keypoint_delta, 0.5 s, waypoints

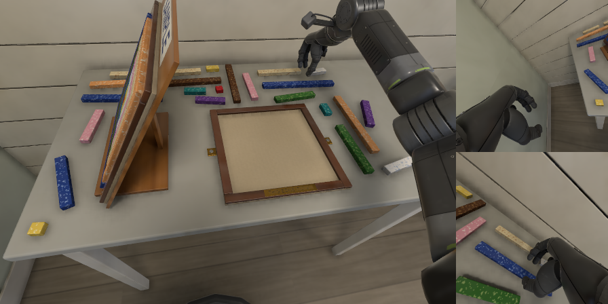R 268 361 638, 0 100 -1, -13 1 99, 33, tips 15 23 124, 23 71 126, 6 71 125, -10 40 66, -21 39 60. L -457 196 19, 0 100 0, 65 0 -76, 34, tips 15 -22 124, 24 -71 125, 6 -71 125, -10 -40 66, -22 -39 60. Base. Head -16 41. Camera 1232, 4 78 62, 100 -5 0

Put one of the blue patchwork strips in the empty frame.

R499525499498500498497499507t500499501i500501500m500502501r500500500l500500500 L500500500503500497497500504t500500501i500500500m501500500r500500500l500500499 B500500500
